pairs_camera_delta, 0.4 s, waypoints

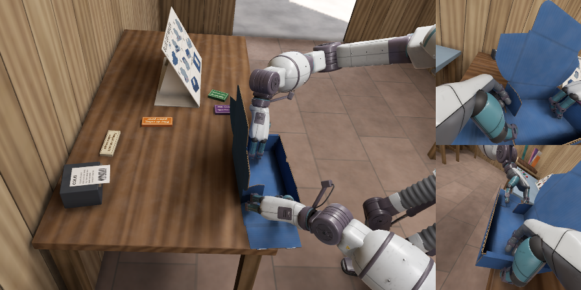R 146 17 1290, -4 67 74, -23 72 -66, 38, tips 20 26 153, 30 84 153, 6 84 154. L 155 171 1102, -11 -4 99, 99 1 11, 52, tips 22 -23 153, 30 -94 154, 6 -97 154. Base. Camera 1673, 7 -74 -67

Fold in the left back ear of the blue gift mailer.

R: position x=-1 y=+6 z=+8 rotation rx=+1.1 ry=+0.1 rz=+0.0 grip=-16 thumb thumb_x=+2 thumb_y=+11 thumb_z=-2 index index_x=-1 index_y=-2 index_z=+0 middle middle_x=+0 middle_y=-1 middle_z=+0 | L: position x=-3 y=+14 z=-14 rotation rx=+0.0 ry=+0.2 rz=+0.0 grip=+11 thumb thumb_x=+0 thumb_y=+6 thumb_z=+0 index index_x=+1 index_y=-9 index_z=+0 middle middle_x=+0 middle_y=-3 middle_z=+0 | base forward=+0 left=+0 turn_left=+0.0
